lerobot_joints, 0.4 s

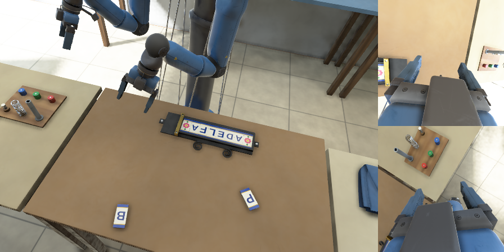R joints 15 0 142 0 -113 10, 436 -311 215, 46 -13 -88, -41 -91 -8, 94. L joints -15 -2 135 0 -104 41, 455 111 174, 46 -13 -88, 35 -88 32, 94. Torso joints 733. Base. Camera 814 622 843, -49 -35 -80, -64 76 6
{"right_j1.pos": 14.9, "right_j2.pos": 0.0, "right_j3.pos": 142.0, "right_j4.pos": -0.2, "right_j5.pos": -113.5, "right_j6.pos": 10.4, "right_grip.pos": 100, "left_j1.pos": -15.3, "left_j2.pos": -2.1, "left_j3.pos": 134.6, "left_j4.pos": 0.4, "left_j5.pos": -104.1, "left_j6.pos": 41.1, "left_grip.pos": 100, "t1.pos": 733.1, "forward.pos": 0.0, "left.pos": 0.0, "turn_left.pos": 0.0}

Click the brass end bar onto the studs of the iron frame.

{"done": true}
